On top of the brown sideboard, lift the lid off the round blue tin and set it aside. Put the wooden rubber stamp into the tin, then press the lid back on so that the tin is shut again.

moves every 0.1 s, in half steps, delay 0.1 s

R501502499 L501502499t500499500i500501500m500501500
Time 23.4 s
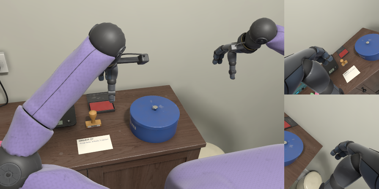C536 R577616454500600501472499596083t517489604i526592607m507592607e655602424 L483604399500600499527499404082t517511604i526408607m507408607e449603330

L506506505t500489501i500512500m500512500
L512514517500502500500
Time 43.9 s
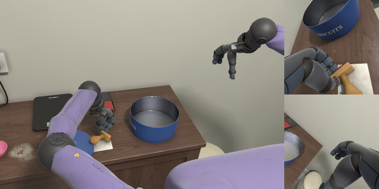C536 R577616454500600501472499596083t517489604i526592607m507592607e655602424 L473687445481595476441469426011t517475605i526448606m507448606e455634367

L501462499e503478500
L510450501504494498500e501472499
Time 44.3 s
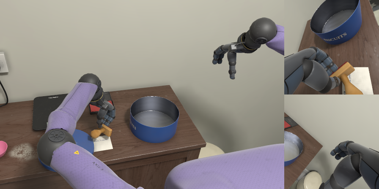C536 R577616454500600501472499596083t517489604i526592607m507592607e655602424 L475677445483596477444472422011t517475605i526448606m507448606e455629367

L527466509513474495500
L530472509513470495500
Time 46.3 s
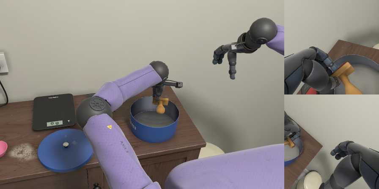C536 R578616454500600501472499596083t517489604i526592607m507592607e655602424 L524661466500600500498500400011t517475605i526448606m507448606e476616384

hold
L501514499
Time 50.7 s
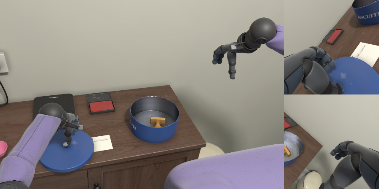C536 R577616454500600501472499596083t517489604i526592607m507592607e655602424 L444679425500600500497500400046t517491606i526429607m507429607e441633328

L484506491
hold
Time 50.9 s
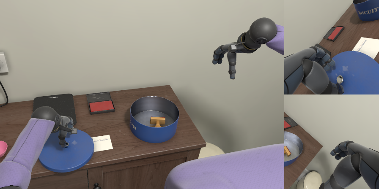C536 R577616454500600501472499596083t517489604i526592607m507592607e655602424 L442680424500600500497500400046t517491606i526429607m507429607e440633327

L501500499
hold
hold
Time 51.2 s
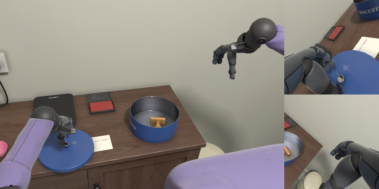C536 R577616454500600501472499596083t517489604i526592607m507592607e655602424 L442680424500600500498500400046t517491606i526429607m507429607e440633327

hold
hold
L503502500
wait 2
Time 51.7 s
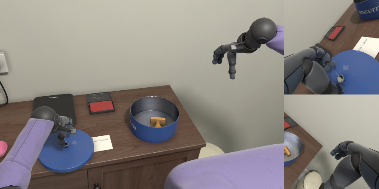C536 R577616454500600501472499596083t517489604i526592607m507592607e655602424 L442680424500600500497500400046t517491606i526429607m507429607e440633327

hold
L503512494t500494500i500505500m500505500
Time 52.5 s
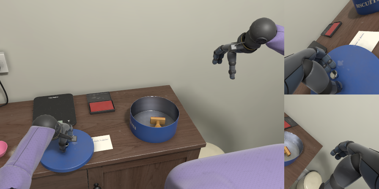C536 R577616454500600501472499596083t517489604i526592607m507592607e655602424 L442688423500600500498500400032t517483605i526436606m507436606e440635327

Lt500501500i500499500m500499500
Lt500494499i500504499m500502500
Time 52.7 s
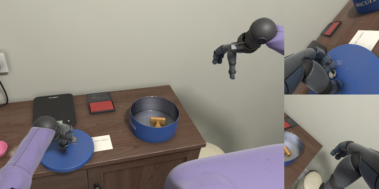C536 R577616454500600501472499596083t517489604i526592607m507592607e655602424 L442688423500600500498500400029t517482605i526437606m507437606e440636327

Lt500501501i500500501m500500501
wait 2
L501504499t500495500i500506500m500506500
Lt500494500m500506500
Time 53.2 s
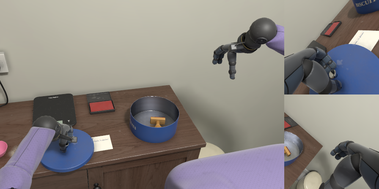C536 R577616454500600501472499596083t517489604i526592607m507592607e655602424 L442688423500600500498500400029t517482606i526437607m507437607e440636327

Lt501492498i500505498m500503499
Lt501482495i500510496m500505498
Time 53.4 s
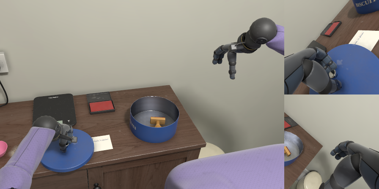C536 R577616454500600501472499596083t517489604i526592607m507592607e655602424 L442688423500600500498500400023t517480606i526442607m507442607e440636327

Lt502475492i500515494m500508497
Li500515494
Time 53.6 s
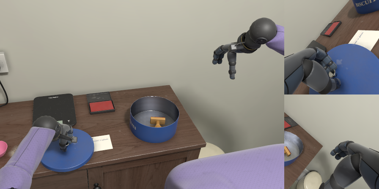C536 R577616454500600501472499596083t517489604i526592607m507592607e655602424 L442689423500600500498500400013t517473604i526444605m507444605e440636327

Lt502482493i500514494m500507498
Lt502482493i500515494
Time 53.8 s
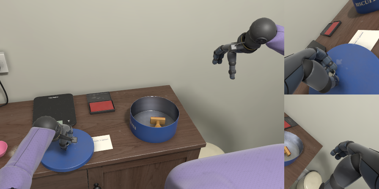C536 R577616454500600501472499596083t517489604i526592607m507592607e655602424 L442689423500600500498500400011t517471604i526445606m507445606e440636327

Lt502481493m500508498
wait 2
L501498499
L501494499
L501476499
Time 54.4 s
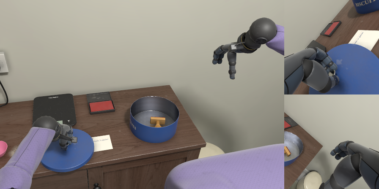C536 R577616454500600501472499596083t517489604i526592607m507592607e655602424 L442688423500600500498500400011t517471604i526445606m507445606e440636327

L504458498
L520438508
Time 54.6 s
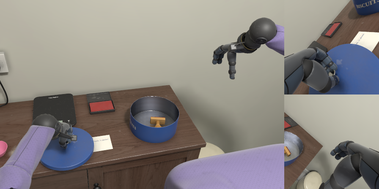C536 R577616454500600501472499596083t517489604i526592607m507592607e655602424 L442684423500600500498500400011t517471604i526445606m507445606e440635326

L542426517
L568434530e506468535
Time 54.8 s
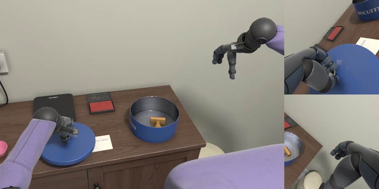C536 R577616454500600501472499596083t517489604i526592607m507592607e655602424 L446676425500600500498500400011t517471604i526445606m507445606e441633328

L584452539
L592460542
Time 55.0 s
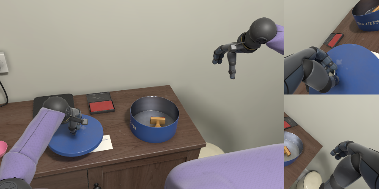C536 R577616454500600501472499596083t517489604i526592607m507592607e655601424 L455670430500600500498500400011t517471604i526445606m507445606e442629333

L592462542
L594464543e521468566
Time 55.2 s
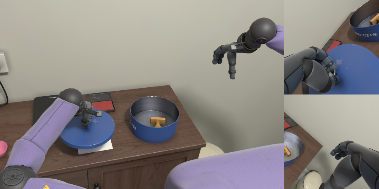C536 R577616454500600501472499596083t517489604i526592607m507592607e655602424 L465666434500600500498500400011t517471604i526445606m507445606e443627340

L596472543e527466568
L598480544e531470570
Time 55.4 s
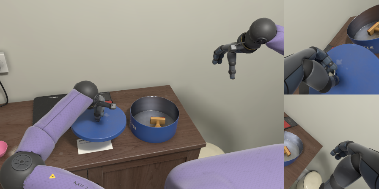C536 R577616454500600501472499596083t517489604i526592607m507592607e655602424 L476663439500600500498500400011t517471604i526445606m507445606e446623347

L598486544
L597496546
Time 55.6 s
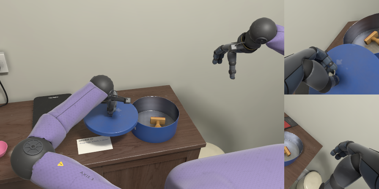C536 R577616454500600501472499596083t517489604i526592607m507592607e655602424 L487661444500600500498500400011t517471604i526445606m507445606e450620355

L598502544
L598504544e554486574
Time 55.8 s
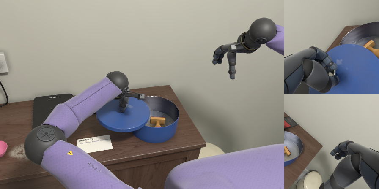C536 R577616454500600501472499596083t517489604i526592607m507592607e655602424 L497661449500600500498500400011t517471604i526445606m507445606e455619363

L598504544e559486571
L594506543e562488566
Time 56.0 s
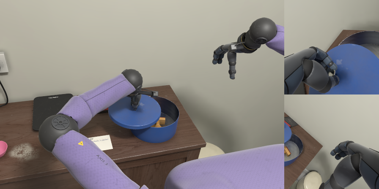C536 R577616454500600501472499596083t517489604i526592607m507592607e655602424 L508662455500600500498500400011t517471604i526445606m507445606e462617371

L584510539
L562512530
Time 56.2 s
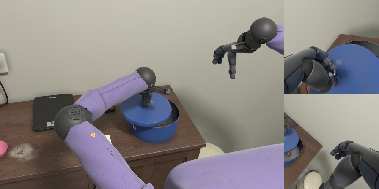C536 R578616454500600501472499596083t517489604i526592607m507592607e655602424 L518663459500600500498500400011t517471604i526445606m507445606e469616378

L540512515
L520506505
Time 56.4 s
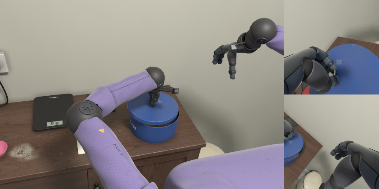C536 R577616454500600501472499596083t517489604i526592607m507592607e655602424 L522664461500600500498500400011t517471604i526445606m507445606e472617381

hold
hold
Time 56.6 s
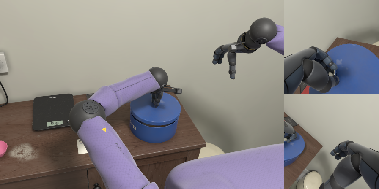C536 R577616454500600501472499596083t517489604i526592607m507592607e655602424 L523664462500600500498500400011t517471604i526445606m507445606e473617381

L499500499
hold
L499504499
L500508497
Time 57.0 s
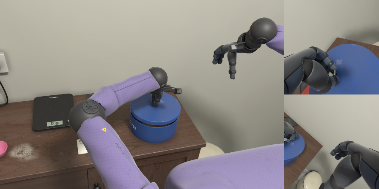C536 R578616454500600501472499596083t517489604i526592607m507592607e655602424 L523664462500600500498500400011t517471604i526445606m507445606e473617381

L500514497
L500518497
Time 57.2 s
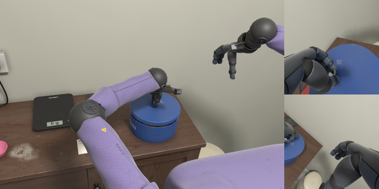C536 R578616454500600501472499596083t517489604i526592607m507592607e655602424 L523666462500600500498500400011t517471604i526445606m507445606e472618381

L500522497
L500522497
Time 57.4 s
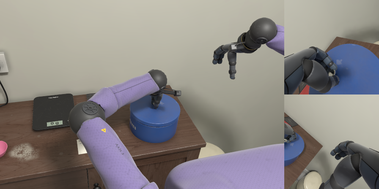C536 R577616454500600501472499596083t517489604i526592607m507592607e655602424 L523668462500600500498500400011t517471604i526445606m507445606e472619382

L500522497
L501522499
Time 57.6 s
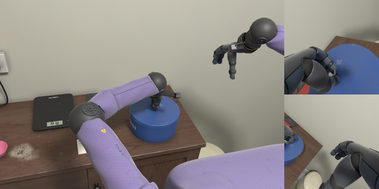C536 R577616454500600501472499596083t517489604i526592607m507592607e655602424 L523670462500600500498500400011t517472604i526445606m507445606e472620382

L500520500e503502503
L500522500
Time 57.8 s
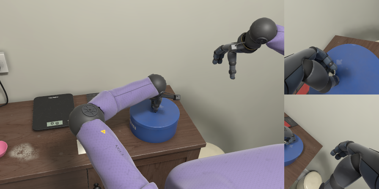C536 R578616454500600501472499596083t517489604i526592607m507592607e655602424 L523671461500600501498501400011t517472604i526445606m507445606e472620382

L500524500
hold
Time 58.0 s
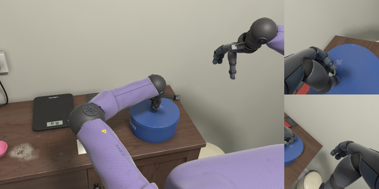C536 R578616454500600501472499596083t517489604i526592607m507592607e655602424 L523671461500600500498501400011t517472604i526446606m507446606e472620382

hold
L499518499t501485495i500511496m500505499
L499514499t500495499i500504499m500502500
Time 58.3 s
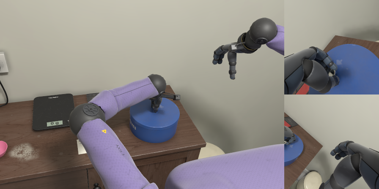C536 R578616454500600501472499596083t517489604i526592607m507592607e655602424 L523671462500600500498500400011t517472604i526446606m507446606e472620382

L499510499t500501500i500499500m500499500
L500506497t500503500i500496500m500496500
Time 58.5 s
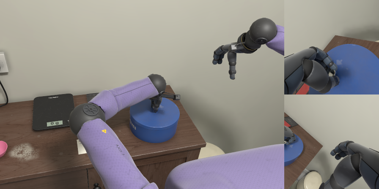C536 R578616454500600501472499596083t517489604i526592607m507592607e655602424 L523671462500600500498500400012t517473605i526445606m507445606e472620382

L500504497t500505500i500494500m500494500
Lt500519501i500481500m500483500
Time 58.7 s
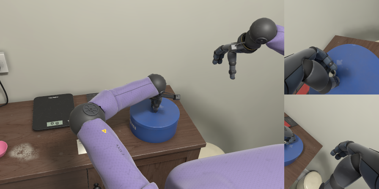C536 R578616454500600501472499596083t517489604i526592607m507592607e655602424 L523671462500600500498500400015t517474604i526444606m507444606e472620382

Lt499528500i500474499m500477500
L500502497t499529499i500478499m500484500
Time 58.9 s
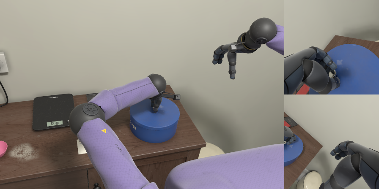C536 R578616454500600501472499596083t517489604i526592607m507592607e655602424 L523671462500600500498500400042t517486605i526429606m507429606e472620382

L501502496t499524497i500493500m500494500
L501498496t500511499i500501501
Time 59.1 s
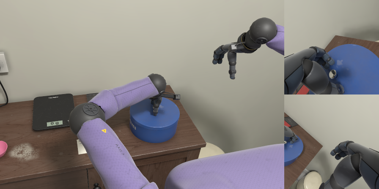C536 R577616454500600501472499596083t517489604i526592607m507592607e655602424 L523671462500600500498500400064t517501605i526421606m507421606e472620382

L500490497t500496501
L501484499t500490502
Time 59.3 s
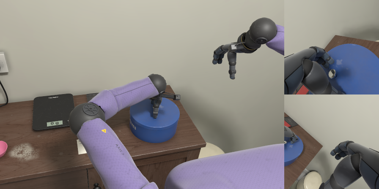C536 R577616454500600501472499596083t517489604i526592607m507592607e655602424 L523670461500600500498500400070t517508604i526422606m507422606e472619382

L500470497
L501454493t500495500
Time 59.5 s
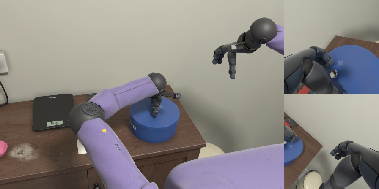C536 R577616454500600501472499596083t517489604i526592607m507592607e655602424 L523668461500600500498500400062t517500605i526423606m507423606e472618381

L500436473
Re500500500 L500426450t500499500e483458468
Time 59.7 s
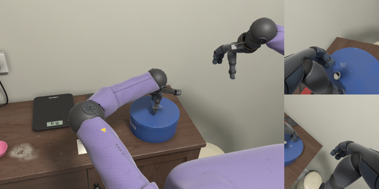C536 R578616454500600501472499596083t517489604i526592607m507592607e655602424 L523660459500600500498500400059t517497605i526423606m507423606e471615379

L499428434e479456458
L500440432
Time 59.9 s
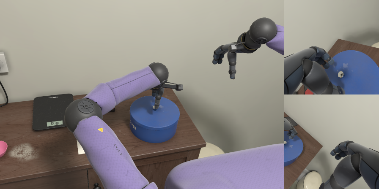C536 R577616454500600501472499596083t517489604i526592607m507592607e655602424 L523654454500600500498500400058t517497605i526423606m507423606e469610375

L501458446
L500474465
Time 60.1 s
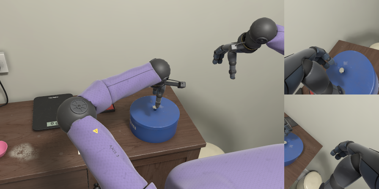C536 R578616454500600501472499596083t517489604i526592607m507592607e655602424 L523647447500600501497501400058t517497605i526423606m507423606e466607371

L501486482
hold
